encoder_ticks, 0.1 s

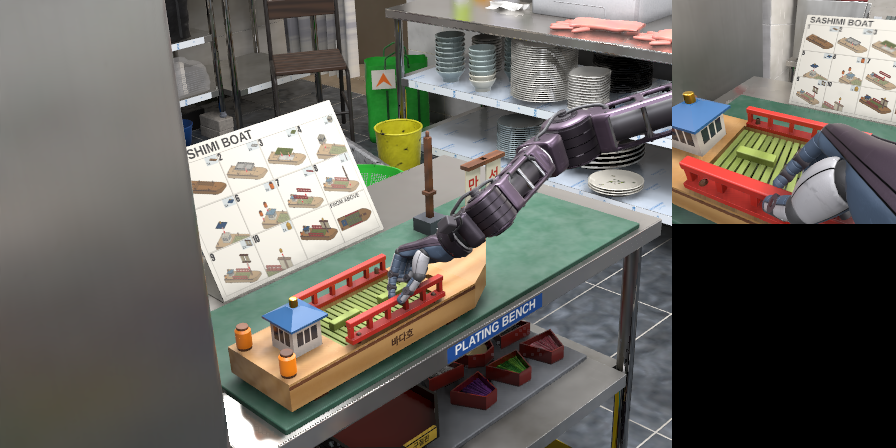R joints 72 -12 -94 71 25 -69 130, 533 260 940, 21 55 -81, 93 -36 0, 2, tips 13 29 105, 13 49 106, 5 38 55, -8 36 49, -18 34 44. Torso joints 695. Base. Camera -49 1428 1673, 46 -78 -42, -88 -48 -7
2868,1906,975,2853,2327,1263,3530,2,13,29,105,13,49,106,5,38,55,-8,36,49,-18,34,44,695,0,0,2048

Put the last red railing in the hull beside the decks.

2858,1905,970,2844,2318,1271,3533,0,15,37,103,14,42,103,5,38,55,-8,35,49,-18,34,44,695,0,0,2048
